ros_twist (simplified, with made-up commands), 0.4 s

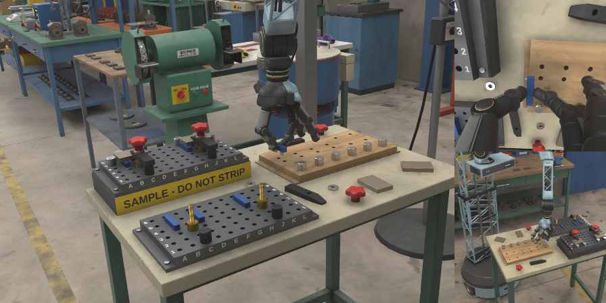R 726 50 86, 1 0 -100, -37 -93 0, 9, tips 0 -17 175, 30 101 174, 0 15 177, -30 105 172. Camera -29 1169 570, 60 -72 -35, -78 -63 -6

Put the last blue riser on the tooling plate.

twist: {linear: {x: -0.084, y: 0.196, z: 0.019}, angular: {x: 0.00, y: 0.00, z: 0.00}}
gripper: {position: 0.000}
thumb: {thumb_x: 0.000, thumb_y: 0.000, thumb_z: 0.000}
index: {index_x: 0.000, index_y: -0.007, index_z: 0.002}
middle: {middle_x: 0.000, middle_y: 0.000, middle_z: 0.000}
ring: {ring_x: 0.000, ring_y: -0.002, ring_z: 0.000}
